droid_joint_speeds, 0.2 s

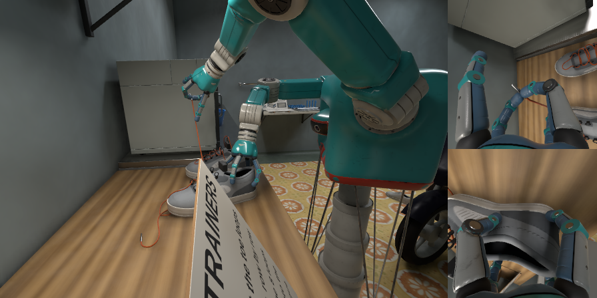R joints 97 4 -85 80 86 -55 -76, 369 195 58, 8 39 -92, -99 14 -3, 84, tips 0 -51 123, 55 0 123, 0 46 123, -58 0 123. L joints 125 65 -106 115 -107 46 -38, 545 150 307, 73 -24 -64, -49 -84 -25, 0, tips 0 6 111, 75 0 122, 0 -7 111, -80 0 121. Torso joints 457. Base. Camera 207 803 364, 31 -90 -30, -95 -32 -3

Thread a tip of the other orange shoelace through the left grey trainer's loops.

[0.00, 0.00, 0.00, -0.01, 0.00, 0.00, -0.01, 0.45, 0.000, 0.000, 0.000, 0.000, 0.000, 0.000, 0.000, 0.000, 0.000, 0.000, 0.000, 0.000, 0.00, -0.32, 0.09, -0.27, 0.15, 0.68, 1.24, 1.00, 0.000, 0.000, 0.000, 0.000, 0.000, 0.000, 0.000, 0.000, 0.000, 0.000, 0.000, 0.000, 0.000, 0.000, 0.000, 0.00]
